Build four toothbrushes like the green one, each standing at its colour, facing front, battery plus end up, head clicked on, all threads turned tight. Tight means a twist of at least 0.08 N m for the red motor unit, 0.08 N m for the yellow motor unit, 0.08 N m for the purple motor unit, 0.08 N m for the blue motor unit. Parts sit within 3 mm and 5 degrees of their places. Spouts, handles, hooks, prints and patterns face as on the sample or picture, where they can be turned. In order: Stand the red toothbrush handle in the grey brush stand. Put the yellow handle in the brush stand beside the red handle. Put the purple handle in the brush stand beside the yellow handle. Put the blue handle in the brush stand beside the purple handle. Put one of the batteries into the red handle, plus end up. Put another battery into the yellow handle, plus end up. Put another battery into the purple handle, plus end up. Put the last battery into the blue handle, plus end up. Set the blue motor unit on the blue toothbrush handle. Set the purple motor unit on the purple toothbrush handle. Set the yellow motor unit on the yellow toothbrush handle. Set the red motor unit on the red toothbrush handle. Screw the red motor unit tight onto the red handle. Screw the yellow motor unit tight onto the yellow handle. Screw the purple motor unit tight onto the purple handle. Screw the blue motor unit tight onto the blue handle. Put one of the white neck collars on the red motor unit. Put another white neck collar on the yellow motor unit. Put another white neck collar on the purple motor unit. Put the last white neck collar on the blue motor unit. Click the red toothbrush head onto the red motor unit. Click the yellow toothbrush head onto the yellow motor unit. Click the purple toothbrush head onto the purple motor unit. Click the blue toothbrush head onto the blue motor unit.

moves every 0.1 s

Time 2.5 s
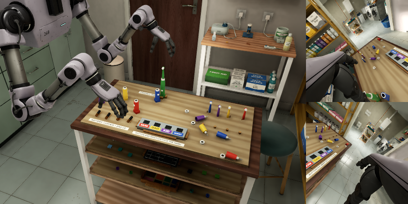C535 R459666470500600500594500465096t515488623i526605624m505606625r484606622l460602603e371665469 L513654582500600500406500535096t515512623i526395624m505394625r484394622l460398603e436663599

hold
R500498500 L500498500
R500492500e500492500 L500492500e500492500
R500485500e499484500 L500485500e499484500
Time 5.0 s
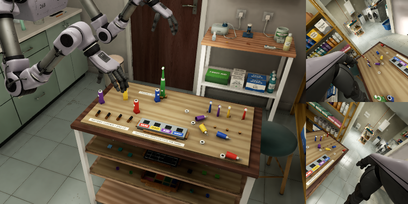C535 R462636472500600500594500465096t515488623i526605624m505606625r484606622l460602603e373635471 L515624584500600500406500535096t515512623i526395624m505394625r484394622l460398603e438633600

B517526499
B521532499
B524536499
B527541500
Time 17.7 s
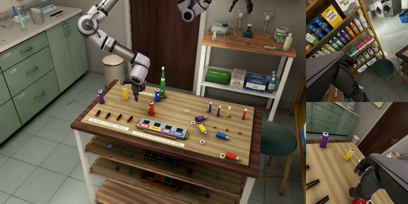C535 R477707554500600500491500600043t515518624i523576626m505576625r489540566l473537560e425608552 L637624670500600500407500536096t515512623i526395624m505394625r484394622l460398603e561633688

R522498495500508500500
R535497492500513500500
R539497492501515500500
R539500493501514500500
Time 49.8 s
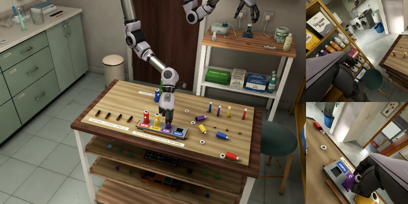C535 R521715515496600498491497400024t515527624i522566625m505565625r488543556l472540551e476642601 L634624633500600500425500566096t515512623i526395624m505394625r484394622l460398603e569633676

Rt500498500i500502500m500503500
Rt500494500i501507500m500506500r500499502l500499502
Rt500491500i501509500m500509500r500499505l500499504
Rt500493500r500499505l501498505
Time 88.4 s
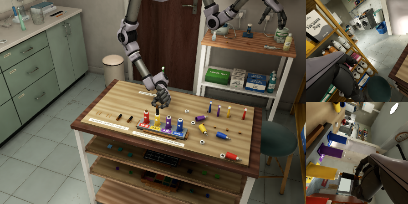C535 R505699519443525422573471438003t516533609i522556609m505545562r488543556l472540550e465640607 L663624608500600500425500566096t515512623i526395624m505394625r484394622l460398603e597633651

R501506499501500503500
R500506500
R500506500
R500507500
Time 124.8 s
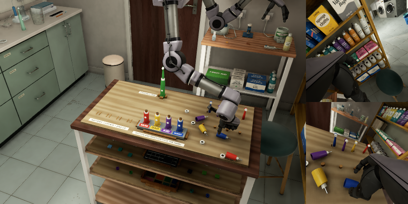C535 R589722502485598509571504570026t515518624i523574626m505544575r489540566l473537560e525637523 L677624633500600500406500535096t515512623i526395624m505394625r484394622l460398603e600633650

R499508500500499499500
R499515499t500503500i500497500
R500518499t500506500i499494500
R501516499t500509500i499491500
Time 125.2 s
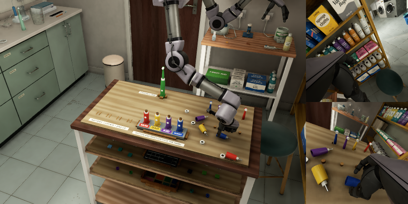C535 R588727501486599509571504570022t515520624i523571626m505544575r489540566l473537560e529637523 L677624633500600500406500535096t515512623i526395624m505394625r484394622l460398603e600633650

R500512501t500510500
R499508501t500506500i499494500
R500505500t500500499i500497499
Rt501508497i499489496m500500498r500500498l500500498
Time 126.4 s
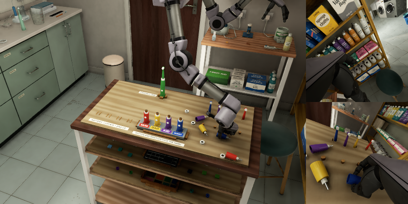C535 R588730502486599509571504570011t513528624i522563625m505544567r489540559l473537554e532637523 L677624633500600500406500535096t515512623i526395624m505394625r484394622l460398603e600633650

R499483500499501500500
R494481501494505502500m500500497r500501498l500501498
R488482504488509504500
R484486507484511505500t506524492m500501498r500501499l500501499
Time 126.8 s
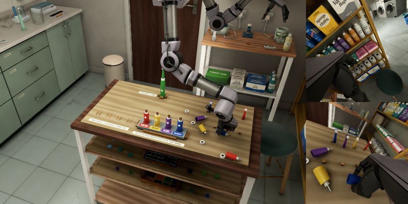C535 R586723502483599501575512565011t513528624i522563625m505544564r488541557l473539552e520639527 L677624633500600500406500535096t515512623i526395624m505394625r484394622l460398603e600633650

R483488506483511504500
R484489505482511502500
R483490505482511501500
R483491506482510501500
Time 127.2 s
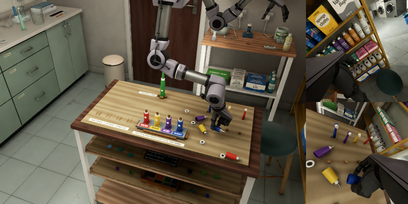C535 R579719503478596480583529547011t514528624i522563625m505545563r488542556l472539551e506641539 L677624633500600500406500535096t515512623i526395624m505394625r484394622l460398603e600633650

R483492505482510500500
R484492505482510499500
R484493505482509499500
R484493505481508498500
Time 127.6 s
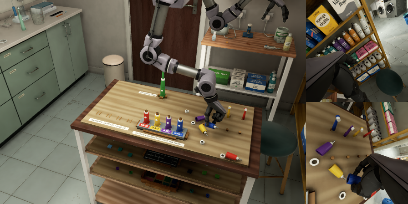C535 R572715504474588460589538526011t514528624i522563625m505545563r488542556l472539551e497641554 L677624633500600500406500535096t515512623i526395624m505394625r484394622l460398603e600633650

R484494505481508497500
R483494504480508496500
R484494504481507495500
R483494505481506494500
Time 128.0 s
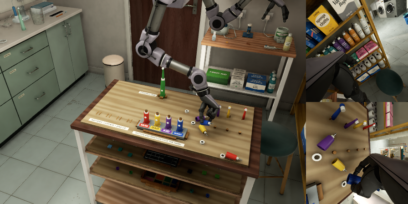C535 R565712505473577442593537506011t514528624i522563625m505545563r488542556l472539551e491639568 L677624633500600500406500535096t515512623i526395624m505394625r484394622l460398603e600633650

R482494505480506494500
R483494504480505493500
R483494504481504492500
R482495504482503492500
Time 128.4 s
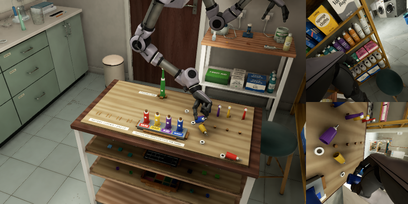C535 R558708507475561425596527490011t514528624i522563625m505545563r488542556l472539551e484634574 L677624633500600500406500535096t515512623i526395624m505394625r484394622l460398603e600633650

R481495504482503491500
R480495504481502490500
R480494503482501489500
R480494503482501488500t506524492r500501500l500501499
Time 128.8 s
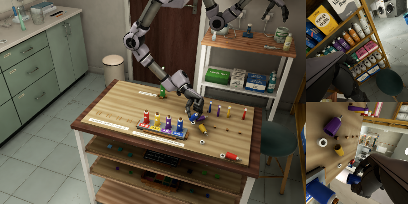C535 R550705508479543412598510482011t514528624i522563625m505545563r488542556l472539551e476631572 L677624633500600500406500535096t515512623i526395624m505394625r484394622l460398603e600633650

R479493503483500488500
R477493504483499487500
R475494504484498487500
R476496504486498488500
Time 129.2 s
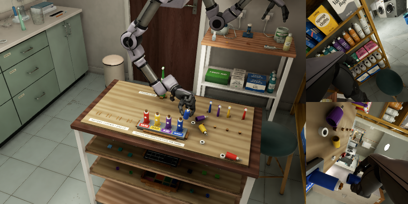C535 R541702510486524404598488483011t515528624i522563625m505545563r488543556l472540550e473629569 L677624633500600500406500535096t515512623i526395624m505394625r484394622l460398603e600633650

R479498504489498490500
R487500502493498493500
R494501501
R499501500499500499500
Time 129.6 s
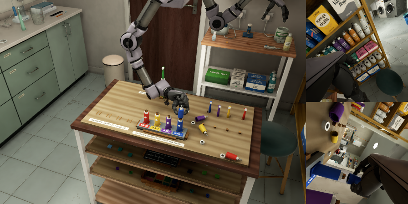C535 R535701511491515401596476488011t515528624i522563625m505545563r488543556l472540550e474630567 L677624633500600500406500535096t515512623i526395624m505394625r484394622l460398603e600633650

hold
hold
hold
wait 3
R500501500499500500500
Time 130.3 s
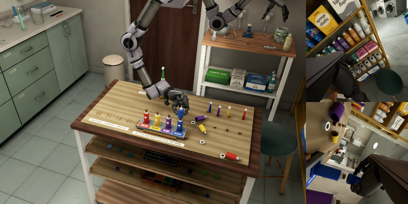C535 R535701511491514401596476488011t515528624i522563625m505545563r488543556l472540550e474630567 L677624633500600500406500535096t515512623i526395624m505394625r484394622l460398603e600633650

R500504500496500500500
R500506500495500500500
R500507500
R500506500
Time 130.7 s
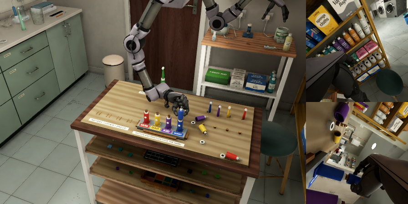C535 R535704511491509401596476489011t515528624i522563625m505545563r488543556l472540550e478632566 L677624633500600500406500535096t515512623i526395624m505394625r484394622l460398603e600633650

R500506500
R500506500
R501506500
R500506500
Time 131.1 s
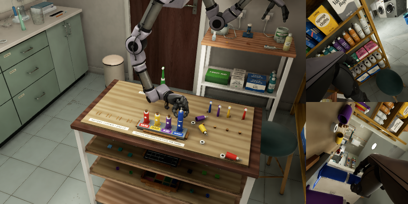C535 R535706511491509401596476489011t515528624i522563625m505545563r488543556l472540550e480634565 L677624633500600500406500535096t515512623i526395624m505394625r484394622l460398603e600633650

R500506500
hold
R500500500
hold
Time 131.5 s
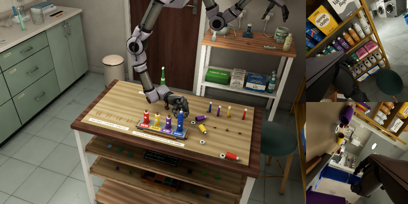C535 R535707511491509401596476489011t514528624i522563625m505545563r488543556l472540550e481634565 L677624633500600500406500535096t515512623i526395624m505394625r484394622l460398603e600633650

hold
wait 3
R499499500t506522493i498479491
Rt503510498i499490497
Rt499500500i500501500
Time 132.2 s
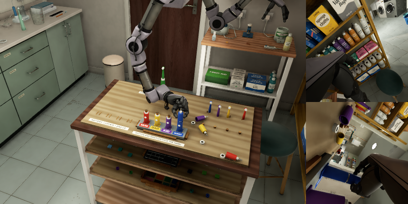C535 R535707511491510401596476489012t515527624i522563625m505545563r488543556l472540550e480634565 L677624633500600500406500535096t515512623i526395624m505394625r484394622l460398603e600633650

Rt499500500
Rt500500499
Rt500499500i500500499
Rt500498500i500501500
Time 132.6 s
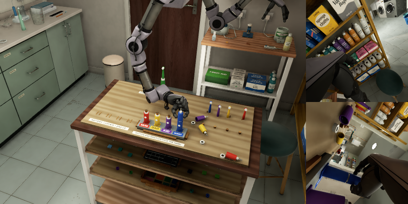C535 R535707511491510401596476489015t514525624i522565625m505545563r488543556l472540550e480634565 L677624633500600500406500535096t515512623i526395624m505394625r484394622l460398603e600633650

Rt500495500i500506500m500500502r500499501l500499501
Rt501493500i501509500m500499505r500499505l500499504
Ri501507500m500500506r500497507l500499504
Rm500500506r500498507l500499505
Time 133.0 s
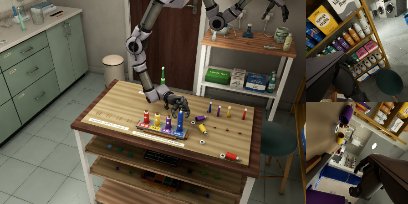C535 R535707511491510401596476489026t515518624i523574625m505544569r489541562l473539554e480634565 L677624633500600500406500535096t515512623i526395624m505394625r484394622l460398603e600633650

Rt500499500m500500506r500499505l500499504
Rl500499504
hold
R500495500i500501500
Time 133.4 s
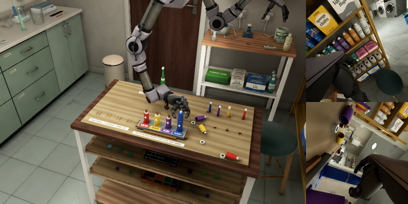C535 R535706511491510401596476489026t515518624i523574625m505544573r489540566l473538559e480634565 L677624633500600500406500535096t515512623i526395624m505394625r484394622l460398603e600633650

R500486500m500500501
R500478500l500500501
R500472501
R501470500502500504500t500502500i500498500
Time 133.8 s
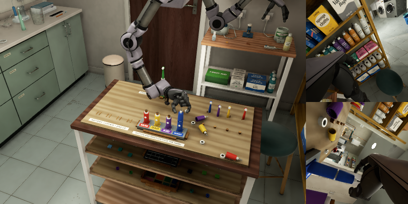C535 R535697511490510401596476488027t515518624i523575625m505544574r489540566l473538560e474630567 L677624633500600500406500535096t515512623i526395624m505394625r484394622l460398603e600633650

R504468499504499511500t500507499i499494499m500500498r500500499l500500499
R509472497506498517500t500501500i500499500m500499500r500500501l500499500
R516477495507497519500t500498501i500502501r500500501
R521485495508497518500i500503501m500500501
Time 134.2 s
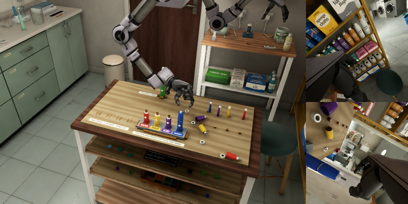C535 R540687509490517402599501490025t515519624i523574626m505543574r489540566l473537560e464622570 L677624633500600500406500535096t515512623i526395624m505394625r484394622l460398603e600633650

R524492495509497517500
R524498496510496517500
R523501496510496517500l500501500
R522504498511496517500
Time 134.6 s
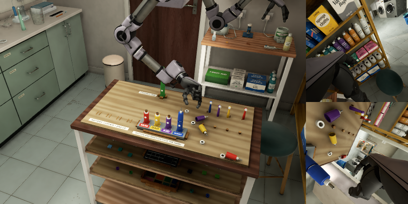C535 R549687508489529405597526496026t515518625i523574626m505544574r489540566l473537560e466623573 L677624633500600500406500535096t515512623i526395624m505394625r484394622l460398603e600633650

R521506499512496517500
R519507500512495516500
R517508501512494516500
R515509503512494516500
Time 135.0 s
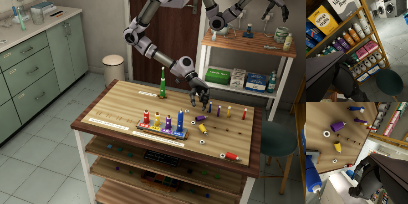C535 R557690508487542410588546509026t515518625i523574626m505544574r489540566l473538560e476628581 L677624633500600500406500535096t515512623i526395624m505394625r484394622l460398603e600633650

R513510505513494515500
R513511506514493515500
R511512507514493514500
R511512508514492514500
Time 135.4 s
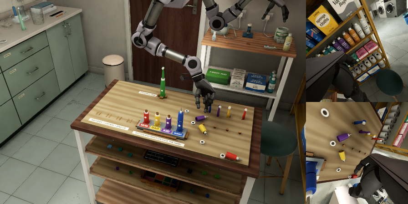C535 R562695511486556418576559527026t515518625i523574626m505544574r489540566l473538560e487633584 L677624633500600500406500535096t515512623i526395624m505394625r484394622l460398603e600633650

R509511509514492514500
R508511509514491513500
R507511508515491512500
R505511509515491511500
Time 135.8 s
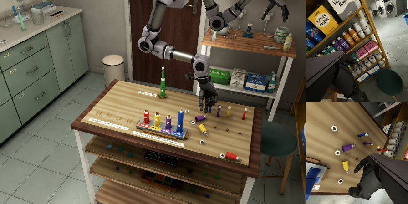C535 R565700515485569429559564549026t515518625i523574626m505544574r489540566l473538560e495637579 L677624633500600500406500535096t515512623i526395624m505394625r484394622l460398603e600633650

R504511509515491511500
R503511510515490510500
R503511510515490510500
R502511511515489510500
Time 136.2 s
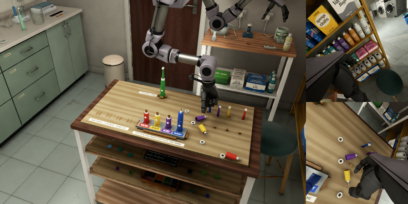C535 R566705520483580442542559569026t515518625i523574626m505544574r489540566l473538560e500641572 L677624633500600500406500535096t515512623i526395624m505394625r484394622l460398603e600633650

R502511511515489509500
R502511511515489508500
R501512512516488507500
R501512512516488507500
